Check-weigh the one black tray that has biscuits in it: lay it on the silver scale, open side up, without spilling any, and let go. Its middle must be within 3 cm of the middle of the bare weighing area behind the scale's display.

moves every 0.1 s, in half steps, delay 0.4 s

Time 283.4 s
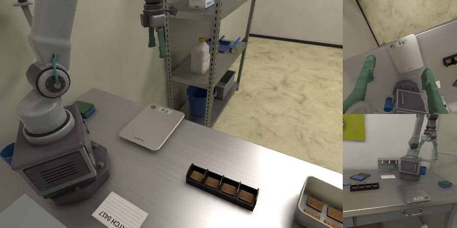C540 R485572431501600501542501409100

hold
R507506487500504500500
R516512467501510502500
R526520443500514504500
R538528426500516504500
R542534417500520504500
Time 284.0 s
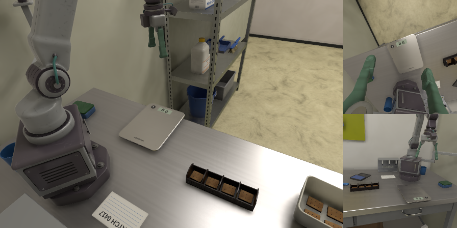C540 R485573430501600501541501409100

R543534414499522503500
R541534415497524504500
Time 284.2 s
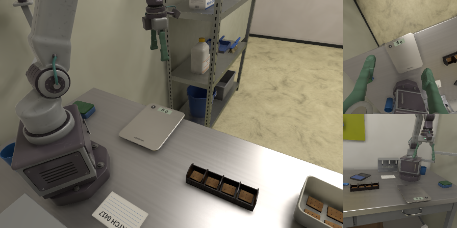C540 R488575424499600501536501407100

R541534415498524505473
R543536414498526505500
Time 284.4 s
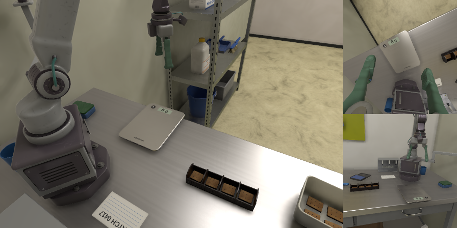C540 R493579415497600502529502404100

R543536414500526504500
R541536415500526504500
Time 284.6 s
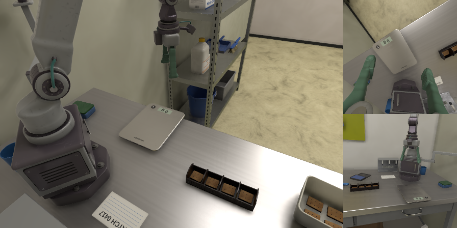C540 R497582408497600502523502403100

R540538418498528505500
R540538418498528505500
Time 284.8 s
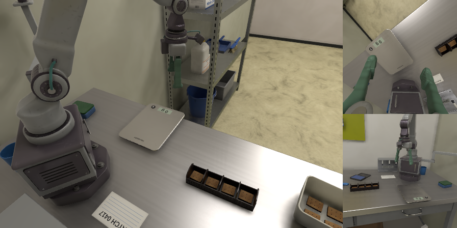C540 R502587396494600502510503401079

R542538417498526505500
R542540417498526505500
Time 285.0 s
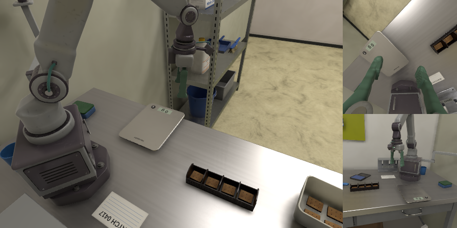C540 R507591386492600503500503400073

R541544419498526505500
R541546419499524503500
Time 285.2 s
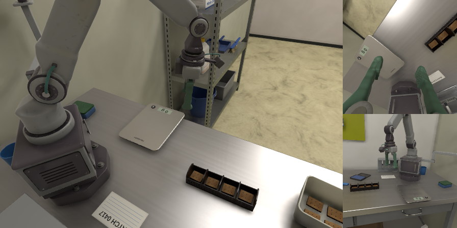C540 R511595377490599504489503401073

R541546419499522503500
R540550422497520504500
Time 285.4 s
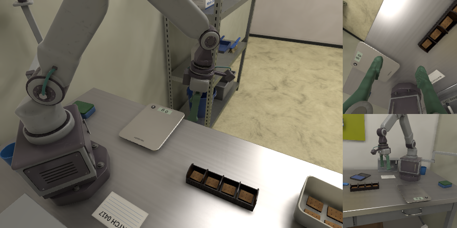C540 R516599368488599505479502402073

R538554426497520504500
R534556432499516503500
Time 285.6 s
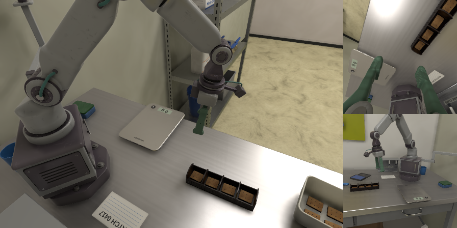C540 R521604359486599506470502405073

R528558442500512500500
R521556459500508500500
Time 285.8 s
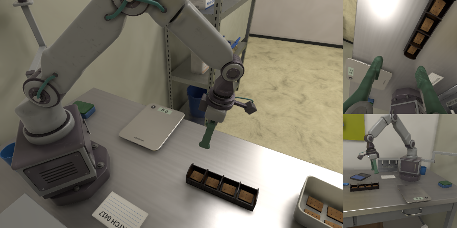C540 R525610350485599507463501407073

R513548477
R506532490
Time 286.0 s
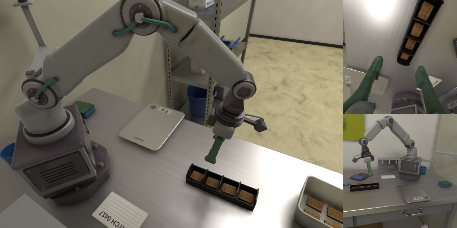C540 R529616342484598508457500410073

R503514496
hold
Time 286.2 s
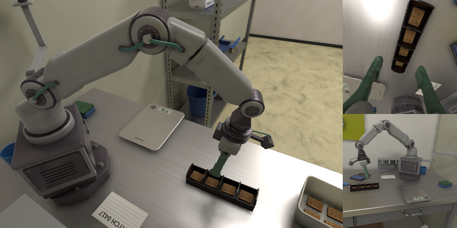C540 R531621338484598509454501411073

hold
hold
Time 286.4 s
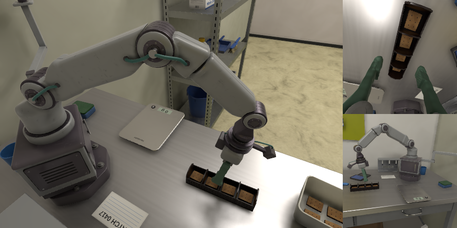C540 R532626336484598509453501412073

hold
R503512496
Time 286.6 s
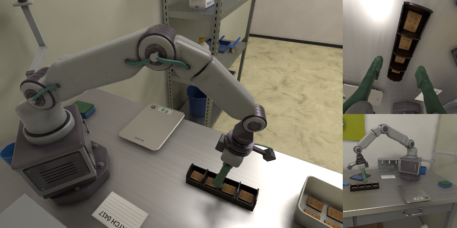C540 R532627336484598509453500412073

R503526494
R503546494
R503558496
R499552498
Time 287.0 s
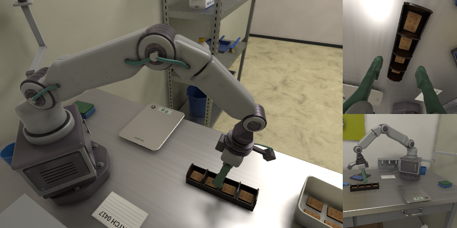C540 R532627336484598509453500412073

R500538500
R500526500
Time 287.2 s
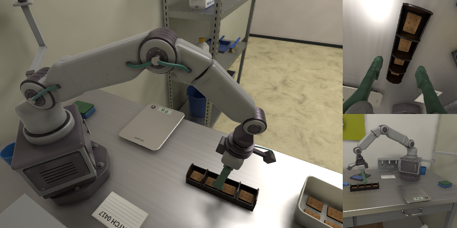C540 R533629335484598509453500412073

R500518500
R502510499
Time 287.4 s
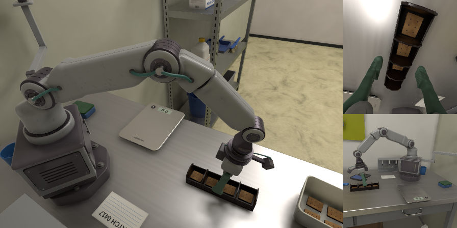C540 R533637335484598509453500412073

R500506500
hold
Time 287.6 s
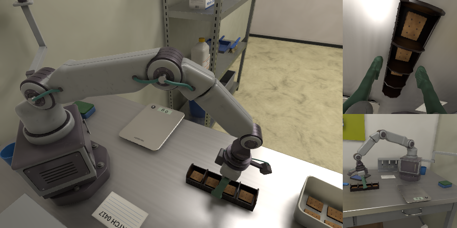C540 R533640335484598509453500412073

hold
hold
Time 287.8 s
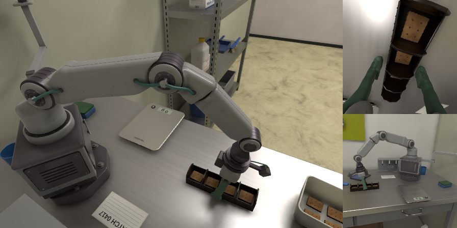C540 R533643335484598509453500412073

R500500500500500500483
hold
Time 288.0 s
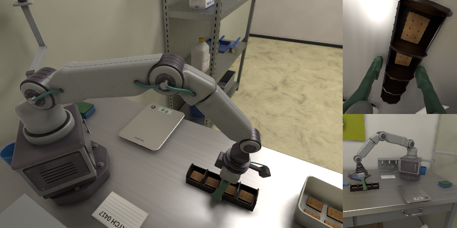C540 R533643335484598509453500412073

hold
hold
R500490500500500500497
